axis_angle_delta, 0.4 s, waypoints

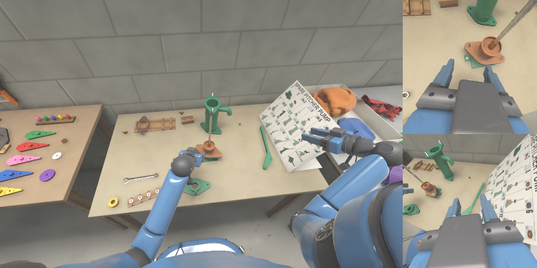R 472 -495 270, 78 36 -50, 42 -91 0, 48. L 527 -25 116, 65 -23 -72, -32 -95 1, 72. Base. Camera 106 -9 786, 63 -7 -78, -11 -99 0

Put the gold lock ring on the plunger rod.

right position: 0.0 0.0 0.0
left position: -3.6 11.7 -1.5; rotation: -0.03 0.03 1.00 27.4; gripper: 6.8
base: 0.0 0.0 0.0
